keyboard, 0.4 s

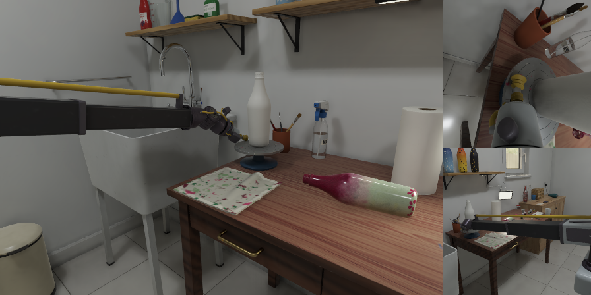R 90 289 1047, 75 54 38, 65 -71 -27, 40. Camera 366, -1 29 96, 100 3 0

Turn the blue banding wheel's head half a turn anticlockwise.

> a25 s36 i3 e1 j4
